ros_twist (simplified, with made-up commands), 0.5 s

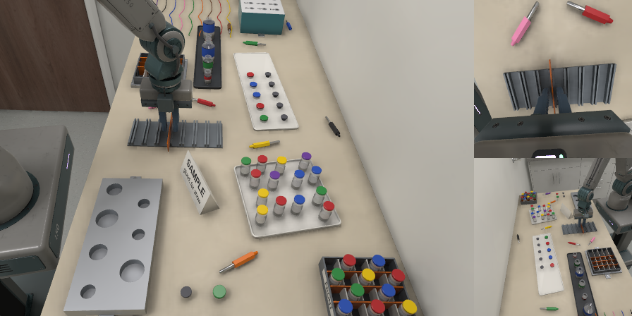R 421 149 31, 0 1 -100, 98 -18 0, 16. Camera 403 -495 587, 20 66 -72, 97 -22 7

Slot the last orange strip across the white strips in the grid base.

twist: {linear: {x: 0.000, y: 0.000, z: 0.023}, angular: {x: 0.00, y: 0.00, z: 0.00}}
gripper: {position: 0.000}
